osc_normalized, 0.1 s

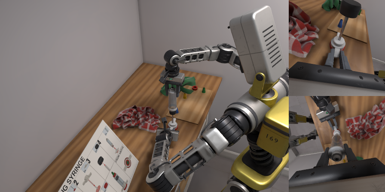R 441 89 249, -1 0 -100, 91 42 -1, 45. L 416 129 25, 45 -72 -53, -85 -53 0, 17. Base. Camera -255 816 1036, 62 -48 -62, -66 -75 -8

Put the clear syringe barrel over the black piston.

[0.000, 0.001, -0.007, 0.000, 0.000, 0.000, 0.30, 0.000, 0.000, 0.000, 0.000, 0.000, 0.000, 1.00, 0.000, 0.000, 0.000]
